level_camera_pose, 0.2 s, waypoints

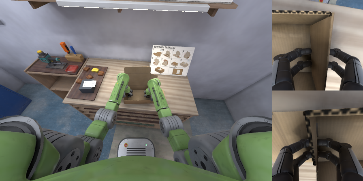R 134 774 456, 0 98 18, -100 0 -1, 0, tips 19 -9 128, 18 4 128, -18 6 131, -18 -8 131. L -93 761 447, 0 100 0, -100 0 -1, 28, tips 19 22 130, 18 -22 131, -18 -22 131, -18 22 130. Base. Head 0 57. Camera 776, 1 83 56, 100 -1 0
R534693364500598518400500499000t500500500i500500500m500500500r500500500 L477690362500600500400500499028t500500500i500500500m500500500r500500500 B500500500 E500500

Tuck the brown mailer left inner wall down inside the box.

R533695364499598519400500499000t500506498i500492496m500490494r500512493 L476691362500600500400500499026i500502500m500501500r500499500
